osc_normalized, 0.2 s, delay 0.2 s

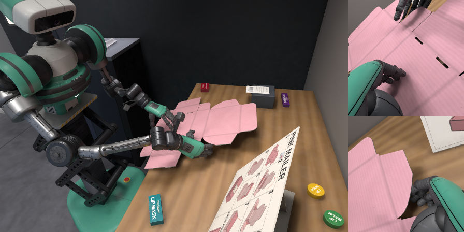R 658 -2 71, 5 91 -41, 87 -24 -42, 73, tips 15 3 124, 21 91 126, 4 91 125, -12 91 122, -27 92 108. L 446 92 18, 19 -1 -98, -98 8 -19, 96, tips 15 11 123, 21 -104 125, 4 -106 125, -13 -107 122, -28 -104 102. Base. Camera 822 -647 649, -32 76 -57, 94 33 -9

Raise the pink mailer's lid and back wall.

[0.000, 0.000, 0.000, 0.000, 0.000, 0.000, -0.52, 0.000, 0.000, 0.000, 0.000, 0.005, -0.006, 0.000, 0.000, 0.000, 0.000, 0.000, 0.000, 0.000, 0.000, 0.000, 0.001, 0.005, -0.029, 0.003, 0.093, -0.020, -1.00, 0.000, 0.000, 0.000, 0.000, 0.000, 0.000, 0.000, 0.000, 0.000, 0.000, 0.000, 0.000, 0.000, 0.000, 0.000, 0.000, 0.000, 0.000]
